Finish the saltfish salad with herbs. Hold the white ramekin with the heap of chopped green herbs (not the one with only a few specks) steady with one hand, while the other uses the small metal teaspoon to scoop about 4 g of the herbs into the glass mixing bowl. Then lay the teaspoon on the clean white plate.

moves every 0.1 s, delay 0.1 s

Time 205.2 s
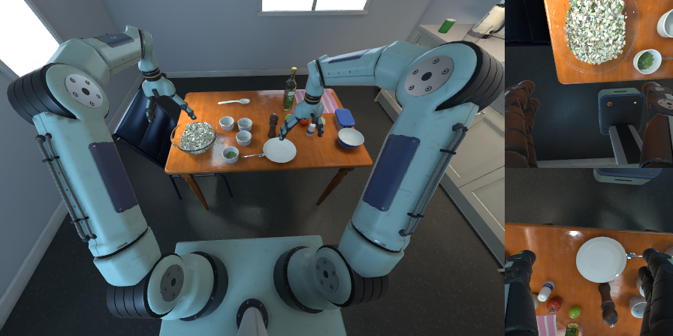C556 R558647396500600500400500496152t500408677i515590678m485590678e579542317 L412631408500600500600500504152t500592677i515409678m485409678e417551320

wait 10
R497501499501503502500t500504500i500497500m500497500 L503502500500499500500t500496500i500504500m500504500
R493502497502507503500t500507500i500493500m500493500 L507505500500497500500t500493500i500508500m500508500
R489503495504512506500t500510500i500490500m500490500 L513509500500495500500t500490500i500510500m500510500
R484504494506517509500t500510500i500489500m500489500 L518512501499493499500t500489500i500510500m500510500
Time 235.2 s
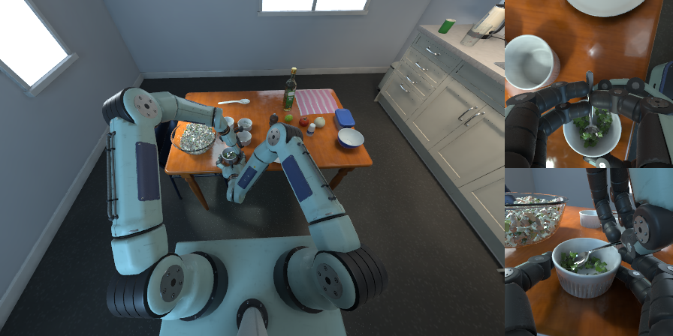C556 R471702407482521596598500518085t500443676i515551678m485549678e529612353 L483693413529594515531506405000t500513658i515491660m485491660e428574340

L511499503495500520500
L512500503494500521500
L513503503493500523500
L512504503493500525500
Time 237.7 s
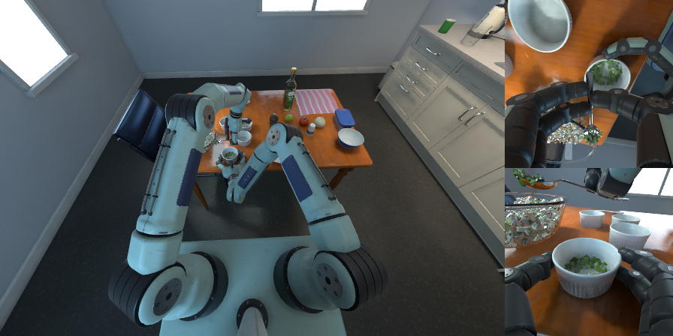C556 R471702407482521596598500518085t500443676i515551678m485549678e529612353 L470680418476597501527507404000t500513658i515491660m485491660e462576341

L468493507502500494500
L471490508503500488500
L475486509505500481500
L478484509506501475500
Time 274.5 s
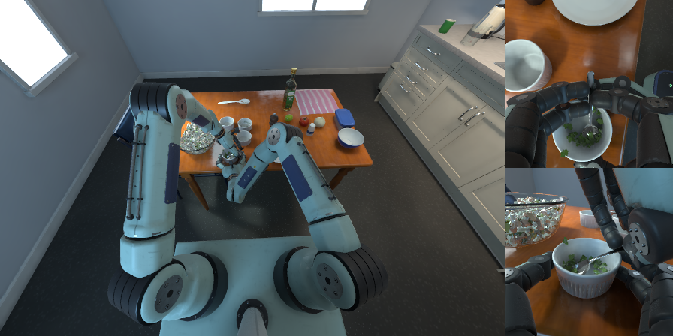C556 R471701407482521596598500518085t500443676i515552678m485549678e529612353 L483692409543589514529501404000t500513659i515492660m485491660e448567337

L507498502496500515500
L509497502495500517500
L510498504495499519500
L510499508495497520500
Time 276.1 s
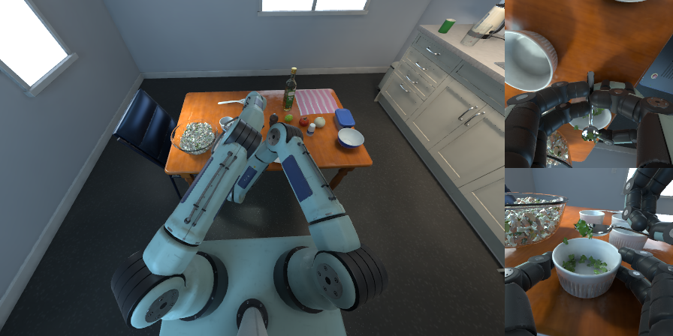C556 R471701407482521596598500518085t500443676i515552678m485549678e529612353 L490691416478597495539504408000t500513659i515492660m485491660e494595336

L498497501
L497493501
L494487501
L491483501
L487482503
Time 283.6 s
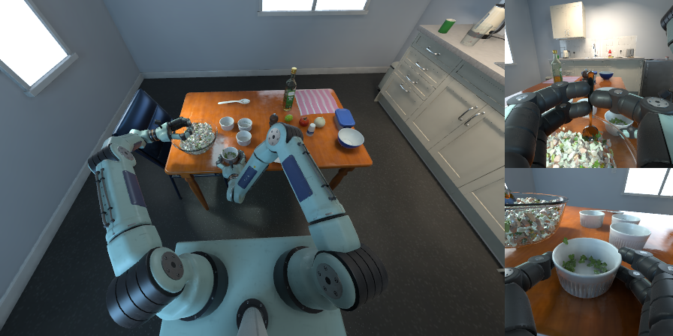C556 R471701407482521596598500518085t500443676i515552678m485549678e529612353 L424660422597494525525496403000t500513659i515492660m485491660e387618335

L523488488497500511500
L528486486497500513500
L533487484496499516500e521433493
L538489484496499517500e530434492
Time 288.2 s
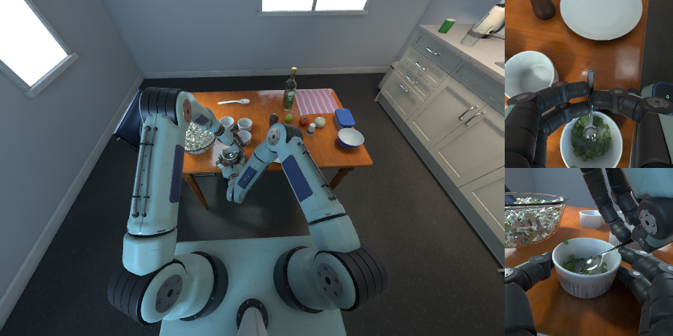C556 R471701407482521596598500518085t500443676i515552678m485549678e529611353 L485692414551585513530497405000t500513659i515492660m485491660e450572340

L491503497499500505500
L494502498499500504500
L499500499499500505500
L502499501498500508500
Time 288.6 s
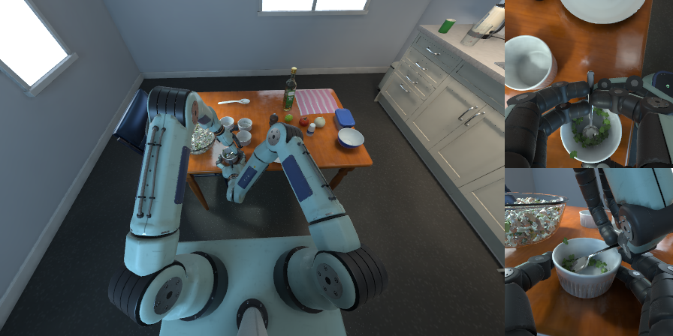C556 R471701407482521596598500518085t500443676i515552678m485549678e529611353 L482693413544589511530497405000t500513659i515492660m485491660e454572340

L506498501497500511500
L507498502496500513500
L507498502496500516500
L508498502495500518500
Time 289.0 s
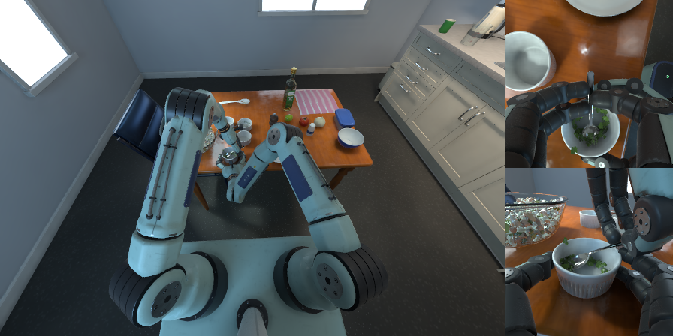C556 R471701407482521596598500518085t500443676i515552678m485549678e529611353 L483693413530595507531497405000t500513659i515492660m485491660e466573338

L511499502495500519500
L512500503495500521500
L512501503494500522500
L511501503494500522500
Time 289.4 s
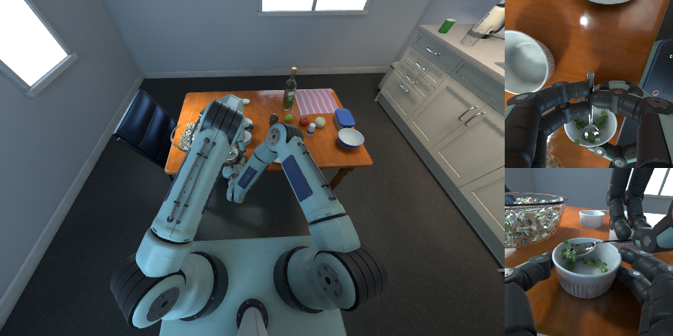C556 R471701407482521596598500518085t500443676i515552678m485549678e529611353 L486693414504600500531499405000t500513659i515492660m485491660e485581336

L508497503495500517500
L506493502497500510500
L502493501499500505500
hold
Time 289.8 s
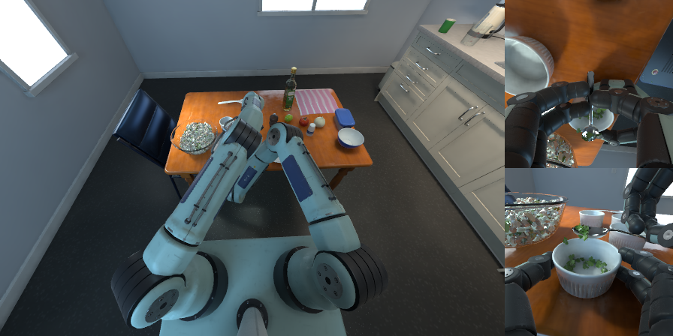C556 R471701407482521596598500518085t500443676i515552678m485549678e529611353 L489691415479598493531500405000t500513659i515492660m485491660e494595336

hold
hold
hold
hold
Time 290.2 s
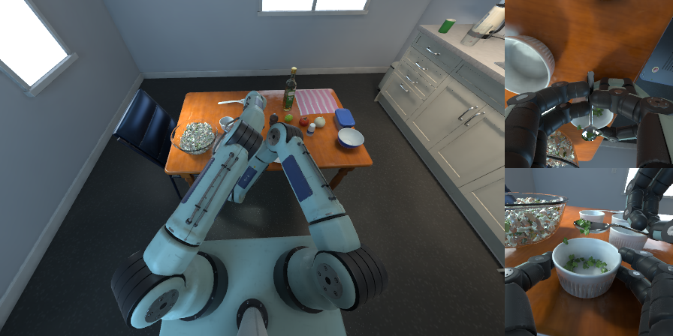C556 R471701407482521596598500518085t500443676i515552678m485549678e529611353 L489691415478597493531501405000t500513659i515492660m485491660e494596336

L499497500
L497493500
L494488500
L491484501
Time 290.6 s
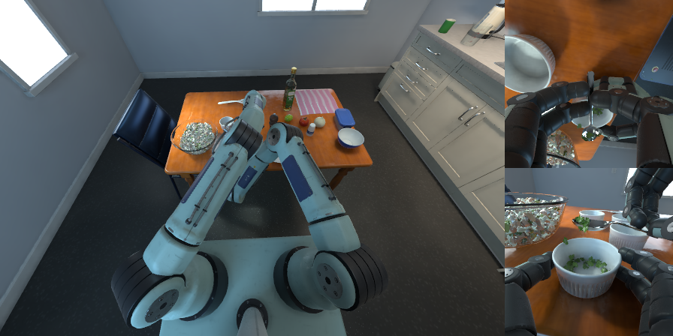C556 R471701407482521596598500518085t500443676i515552678m485549678e529611353 L489689415478597493531501405000t500513659i515492660m485491660e494595336

L487482502500500499500
L483483503
L476487504e491492502
L471491505
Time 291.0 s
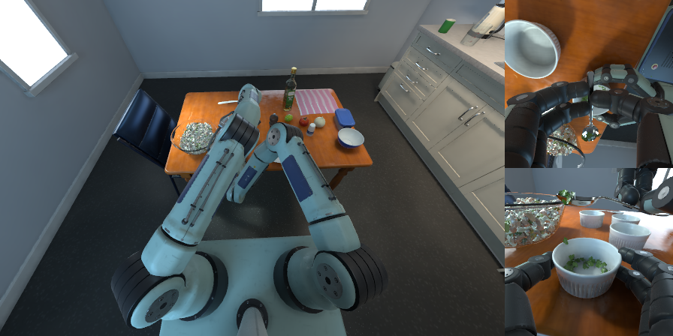C556 R471701407482521596598500518085t500443676i515552678m485549678e529611353 L484682416479598493531500405000t500513659i515492660m485491660e491590336

L467495505
L464496506
L464497506
L465497506500500499500
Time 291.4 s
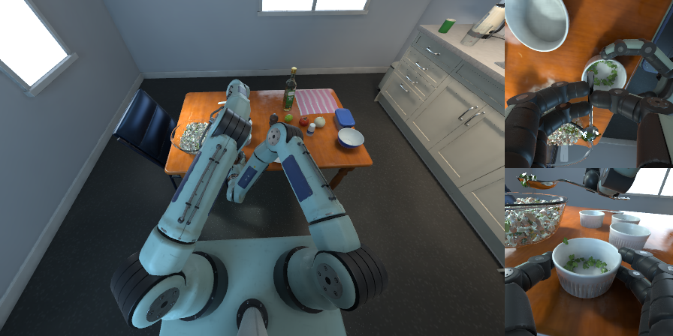C556 R471701407482521596598500518085t500443676i515552678m485549678e529611353 L470680419479598493531500405000t500513659i515492660m485491660e485587338

L468494507502500494500
L471490508503500489500
L475486509505500482500
L478484509506501476500
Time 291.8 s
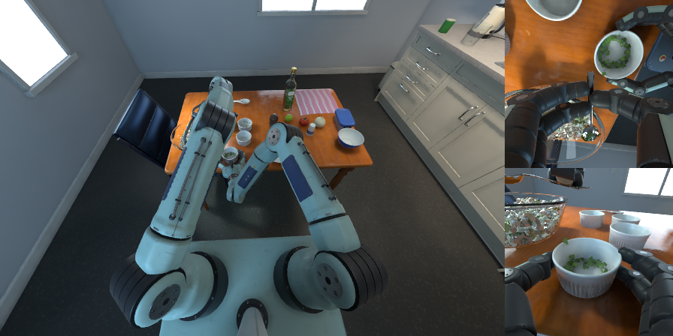C556 R471701407482521596598500518085t500443676i515552678m485549678e529611353 L456677422487599495531499405000t500513659i515492660m485491660e474582340

L479483507507501472500e441476500
L480483505508500469500e436482499
L480483503508500468500
L479484501508501467500e432499497
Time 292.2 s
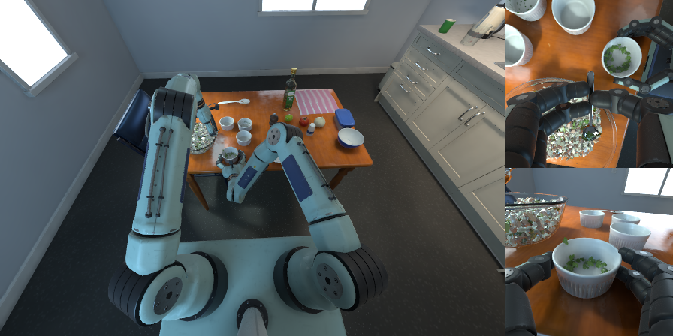C556 R471701407482521596598500518085t500443676i515552678m485549678e529611353 L449671425525597505530497405000t500513659i515492660m485491660e450573341

L479486500508501467500e436510498
L480489499508500468500
L479491498508500468500
L478494497508501468500
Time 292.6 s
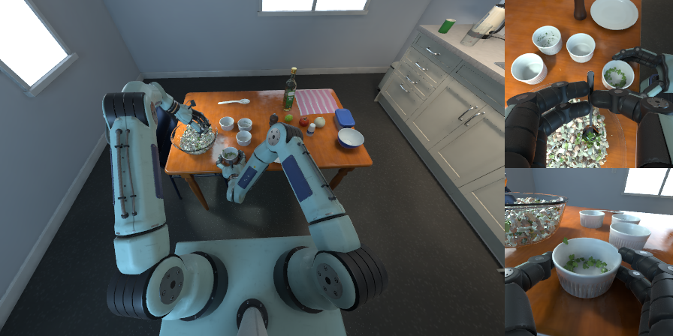C556 R471702407482521596598500518085t500443676i515552678m485549678e529612353 L441664426565574514527495404000t500513659i515492660m485491660e423576340

L477498496508501467500
L477499495508501465500
L477500495508500465500
L478501495508500468500
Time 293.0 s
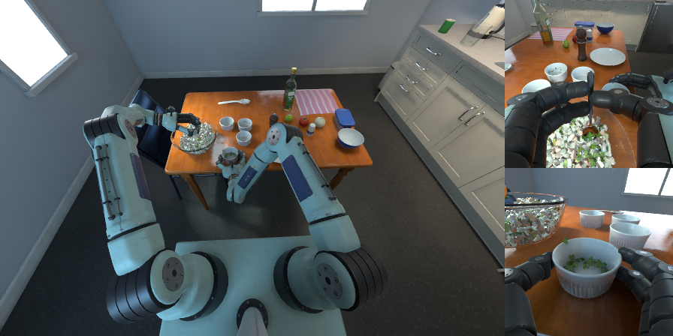C556 R471701407482521596598500518085t500443676i515552678m485549678e529612353 L432661424592535519523494403000t500513659i515492660m485491660e400595339

L482501496507500474500
L488500497505500481500
L494500498502500488500
hold
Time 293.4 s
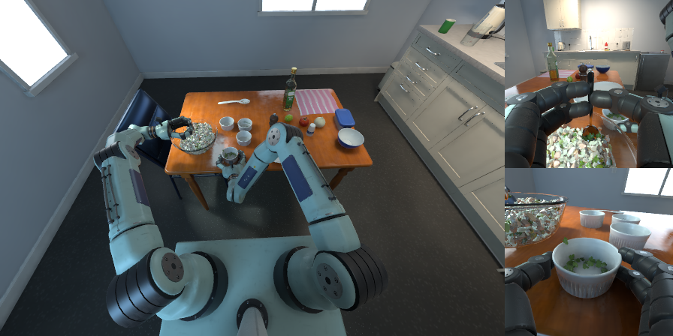C556 R471702407482521596598500518085t500443676i515552678m485549678e529612353 L424660423598498521521495402000t500513659i515492660m485491660e391620337

hold
L501500500500500499500
hold
hold
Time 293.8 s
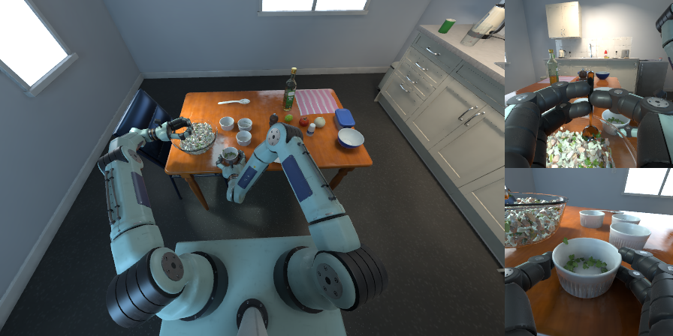C556 R471702407482521596598500518085t500443676i515552678m485549678e529612353 L424660423598493521521495402000t500513659i515492660m485491660e390624337

Rt500508501i500495500m500494500 L507497499502502503500
Rt500503500i500498500m500498500 L516494498504505508500
Rt500499500i500501500m500501500 L529488498508508514500
L540486497510511520500e523452511
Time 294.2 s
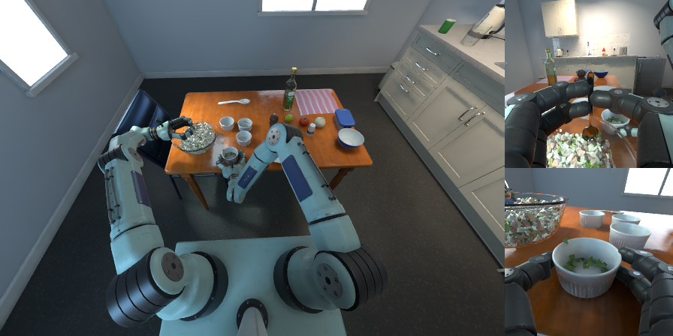C556 R471701407482521596598500518085t500443676i515552678m485550678e529612353 L427659422598497518518499402000t500513659i515492660m485491660e392621338

Rt500499500i500501500m500501500 L549487496512513523500e532445511
Rt500499500i500501500m500501500 L555490496512514525500
Rt500497500i500503500m500503500 L557495495512514525500
R500499499t500493500i500507500m500509500 L557499495512514524500
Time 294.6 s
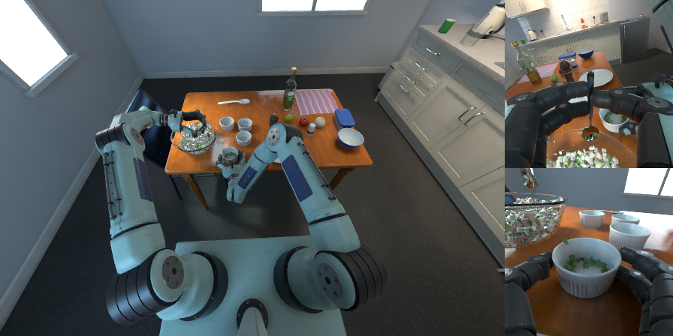C556 R471702407482521596598500518089t500441676i515553678m485551678e529612353 L446656420596526502498518402000t500513659i515492660m485491660e404600342

R501499496t500492500i500510500m500513500 L557503495512513523500
R502498491t500492500i500511500m500513500 L558503495511513522500
R504497484t500496500 L558505494511513523500
R504496478t500499500 L558508494512513523500e559470495
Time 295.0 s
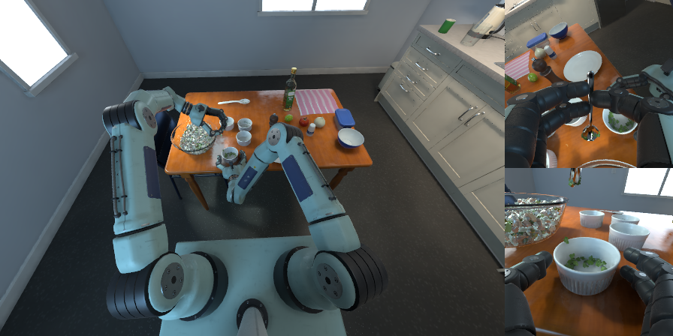C556 R471701405482521596598500518107t500433676i515562678m485562678e529612353 L470657418582557492471529409000t500513659i515492660m485491660e423582342

R505496474 L556513495512512523500e561476494
R506496473 L554519495512512523500e561484494
R510495475 L551525496512513523500e561492493
R516495478 L550529496512513523500e564499492
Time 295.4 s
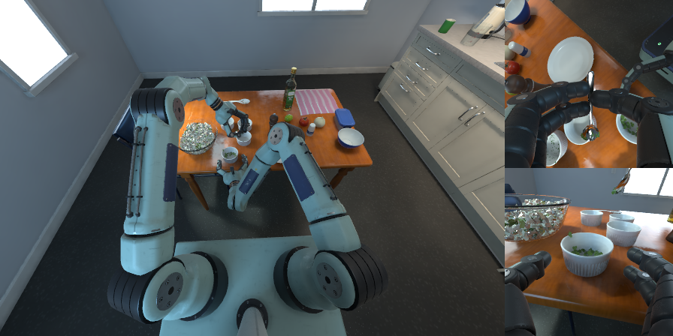C556 R473699395482521596598500518111t500432676i515566678m485566678e531612354 L493663415557582491445530422000t500513659i515492660m485491660e447572340

R529494484 L550531495512512522500e567504489
R539494488 L551531495512512522500e569511486
R547493491 L551531495511512522500
R550493493 L551531497510511520500
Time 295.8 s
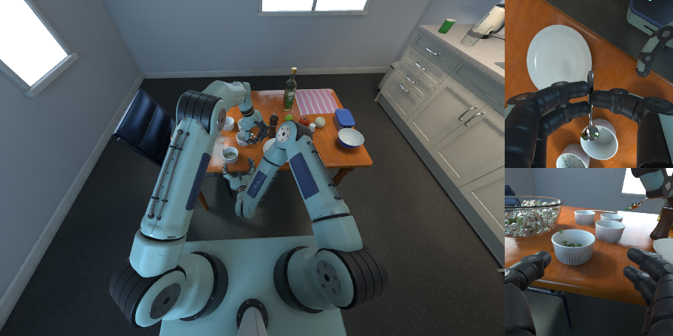C556 R485697387482521596598500518111t500432676i515566678m485566678e539612355 L514676414527596498423520439000t500513659i515492660m485491660e475574336

R552493494e538491503 L550531498509509517500
R551492494e536489501 L549531499508507513500
R548492494501500500500 L545529500506506510500
R545494494 L538528501505504508500
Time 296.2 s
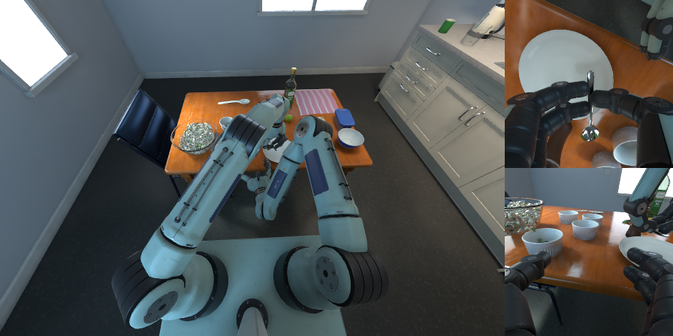C556 R506694384482521596598500519111t500432676i515566678m485566678e555607357 L534690413502600509412506453000t500513659i515492660m485491660e499589331

R534496495500500500500 L527525501503503505500
R522497497 L516521501502502502500
R510498499 L506515501
L502510500
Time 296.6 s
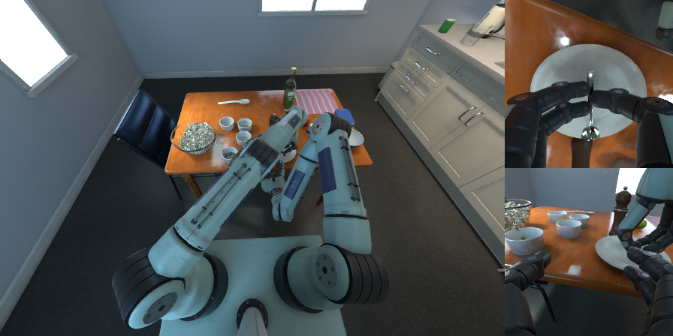C556 R521692382481521596598500519111t500432676i515566678m485566678e566604356 L546700413494599514409500458000t500513659i515492660m485491660e506609330

L501504500
hold
hold
hold
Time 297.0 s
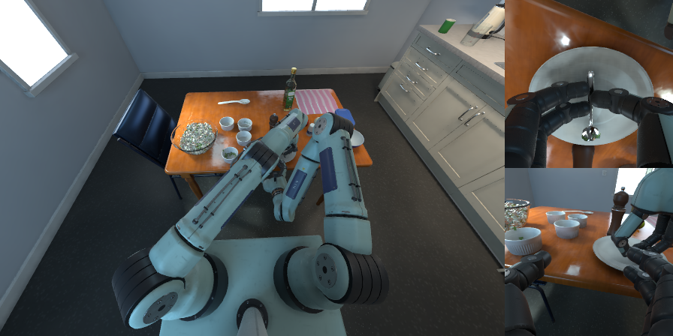C556 R522692382481521596598500519111t500432676i515566678m485566678e567604355 L547703413495599514409501458000t500513659i515492660m485491660e507611330

hold
L499502500
L499504501
L499505501
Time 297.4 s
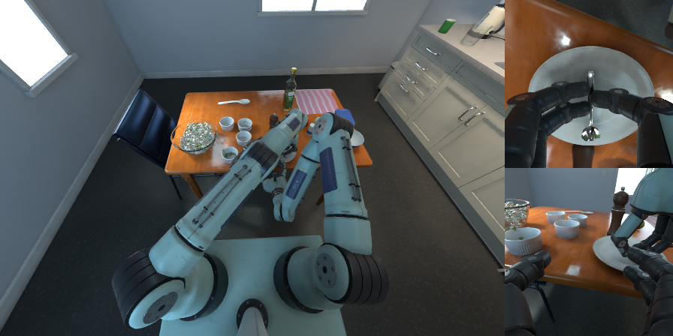C556 R522692382481521596598500519111t500432676i515566678m485566678e567605356 L547703414495599514409501458000t500513659i515492660m485491660e507610330

L499506501
L500505501
L500504500
L500502500
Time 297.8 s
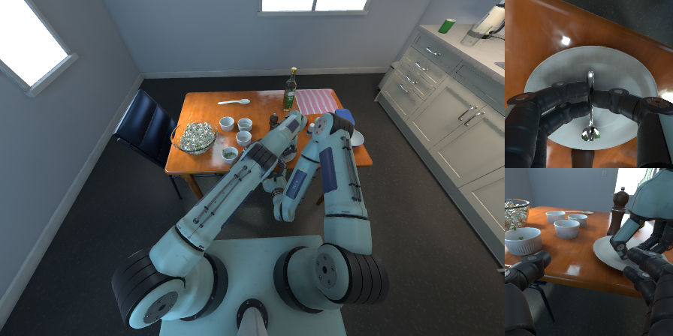C556 R522692382481521596598500519111t500432676i515566678m485566678e567605356 L547705414495599514409501458000t500513659i515492660m485491660e506613331

L500501500
hold
hold
hold
L500500500500499501500t500499500i500501499m500501500
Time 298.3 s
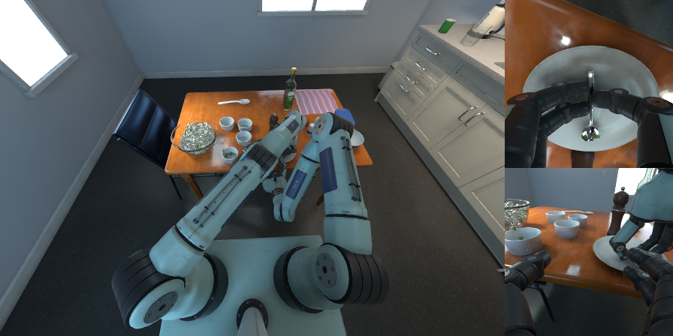C556 R522692382481521596598500519111t500432676i515566678m485566678e567605355 L547706414495599514409501458000t500513659i515492660m485491660e506613331

L500499500t500499500i500501500m500501500
L500497499t500501500i500499500m500499500
L500493499
L499487499t500502500i500498500m500498500
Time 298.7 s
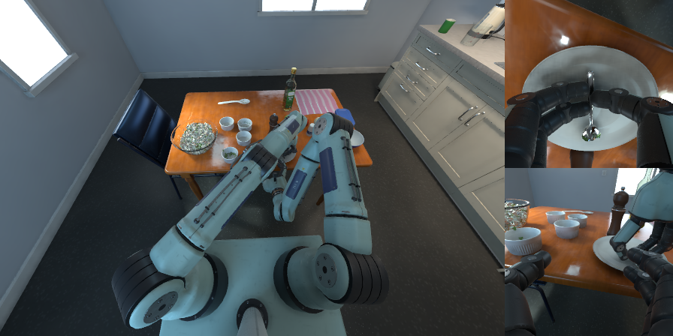C556 R522692382481521596598500519111t500432676i515566678m485566678e567605355 L547706414494599514410500457000t500513659i515492660m485492660e506614331

L498482498t500502500i500498500m500498500
L496475493t500505500i500494500m500494500
L493471488t500508500i500490500m500490500
L491466484t500506500
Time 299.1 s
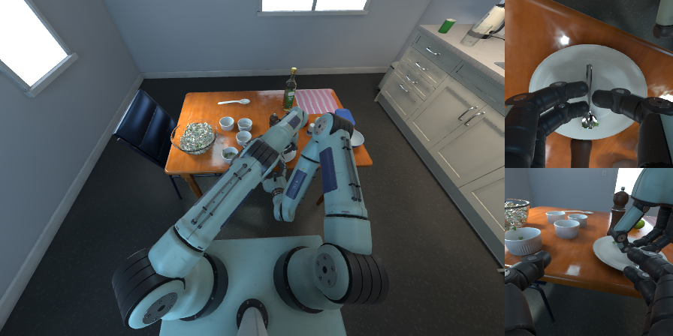C556 R522692382481521596598500519111t500432676i515566678m485566678e567605355 L546698413494599514410500457005t500516659i515489660m485489660e507605329

L488464481t500502500
L488464481m500498500e499454479
L489467482e499462481
L491475487e498473486
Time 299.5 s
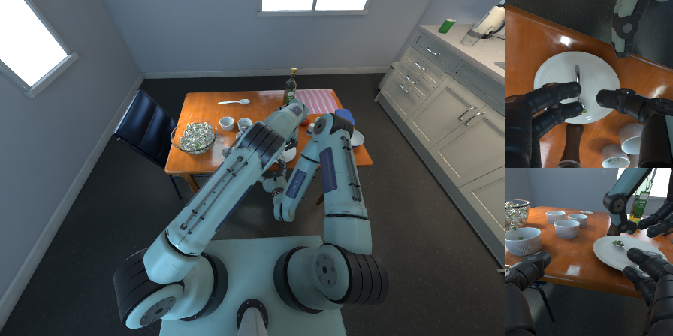C556 R522692382481521596598500519111t500432676i515566678m485566678e567605356 L541684405494599514410501457018t500521659i515481660m485480660e507583321

L494484492e498484491
L497493496
hold
L500499500
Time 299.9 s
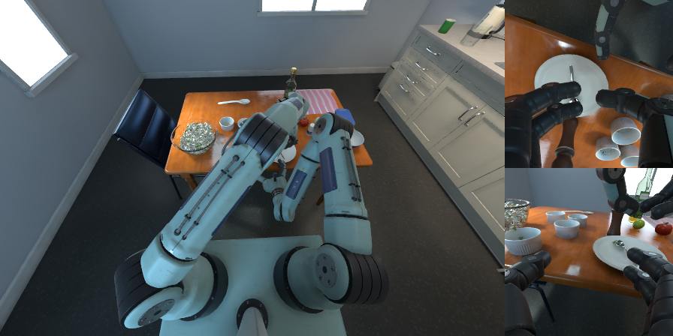C556 R522692382481521596598500519111t500432676i515566678m485566678e567605356 L539676401494599514410501457018t500521659i515481660m485480660e506575317

hold
hold
hold
hold
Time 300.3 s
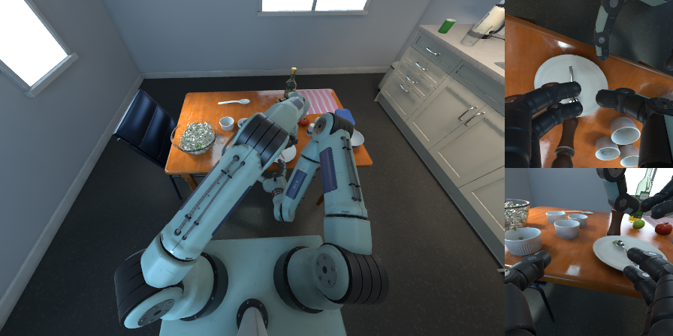C556 R522692382481521596598500519111t500432676i515566678m485566678e567604356 L539676401494599514410500457018t500521659i515481660m485480660e506575317

hold
hold
hold
hold
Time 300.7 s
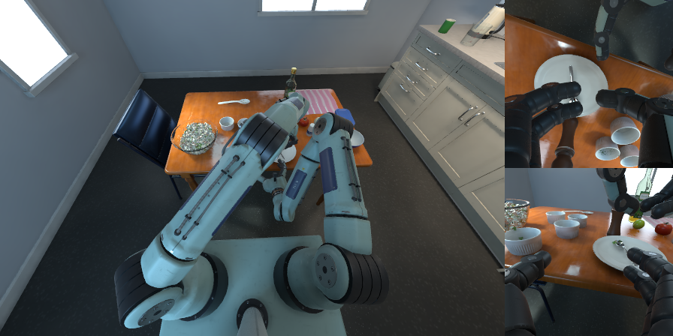C556 R522692382481521596598500519111t500432676i515566678m485566678e567604356 L539676401494599514410500457018t500521659i515481660m485480660e506575317

done
